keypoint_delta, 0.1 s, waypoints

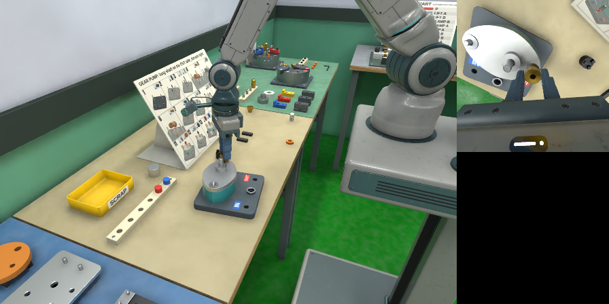R -11 451 734, -1 100 0, -28 0 96, 27. Base. Camera 550, 0 52 85, 100 0 0

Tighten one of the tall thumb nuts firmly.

R499500499488499507515499493 B500500500
